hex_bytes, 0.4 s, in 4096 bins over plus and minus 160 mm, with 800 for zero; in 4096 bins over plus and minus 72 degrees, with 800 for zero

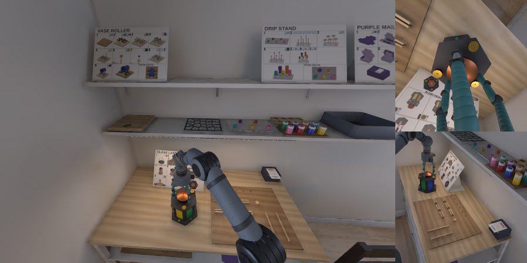R -90 754 553, 0 100 -1, -30 -1 -96, 92. Base. Camera 915, 0 47 88, 100 0 0

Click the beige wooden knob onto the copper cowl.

8E27AE5718017FC81C986800800800
